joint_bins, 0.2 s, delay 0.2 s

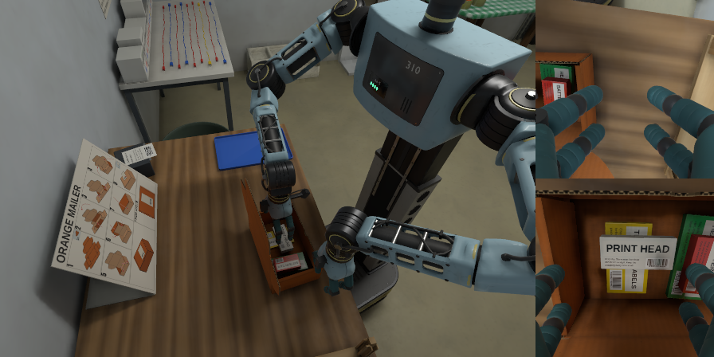R joints 58 17 -90 86 59 -79 -8, 413 -12 102, 0 0 -100, 16 99 0, 97, tips 18 -56 131, 19 57 131, -19 56 131, -19 -56 131. L joints 83 57 -110 115 75 -69 -38, 401 218 170, 0 0 -100, 17 99 0, 35, tips 19 25 131, 19 -25 131, -19 -25 131, -19 25 131. Torso joints 852. Base. Camera 680 408 897, -31 -57 -76, -88 48 0

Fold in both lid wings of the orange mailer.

137 154 127 157 135 124 89 142 128 135 128 128 122 128 128 121 128 128 134 128 128 128 128 128 128 128 127 80 128 128 128 128 128 128 128 128 128 128 128 128 128 128 128 128
